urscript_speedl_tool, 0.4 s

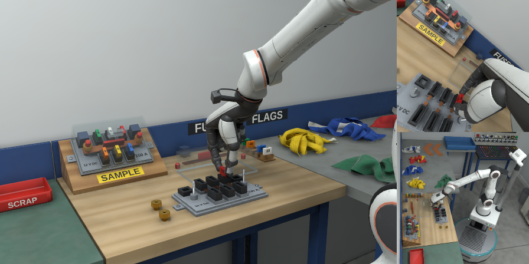R 60 350 960, 2 100 -4, -49 4 87, 11, tips 22 44 176, 22 89 178, 9 64 89, -14 61 80, -31 60 72. Base. Camera 415, 0 26 97, 100 2 0

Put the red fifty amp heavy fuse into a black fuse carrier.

speedl(in_tool([0.000, 0.000, -0.007, 0.00, 0.00, 0.00]), a=5)
rq_move(233)
set_thumb([-0.003, -0.040, 0.010])
set_index([-0.005, 0.040, 0.011])
set_middle([0.000, 0.000, 0.000])
set_ring([0.000, 0.000, 0.000])
set_little([0.000, 0.000, 0.000])
set_base([0.000, 0.000, 0.000])
